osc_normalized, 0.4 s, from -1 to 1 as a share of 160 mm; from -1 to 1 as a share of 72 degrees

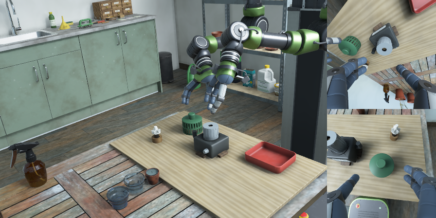R 506 -164 877, 52 7 -85, 13 -99 0, 100, tips 0 -59 146, 12 58 147, -12 58 147. L 596 -4 948, 30 -28 -91, 64 77 -2, 65, tips 0 42 146, 12 -41 147, -12 -41 147. Camera 1341 673 1381, -57 -72 -40, -75 65 -10

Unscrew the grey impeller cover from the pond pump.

[0.002, -0.002, -0.001, 0.000, 0.000, 0.000, -0.60, 0.000, 0.000, 0.000, 0.000, 0.000, 0.000, 0.000, 0.000, 0.000, 0.064, -0.011, -0.291, 0.163, 0.233, -0.511, -0.04, 0.000, 0.000, 0.000, 0.000, 0.000, 0.000, 0.000, 0.000, 0.000]
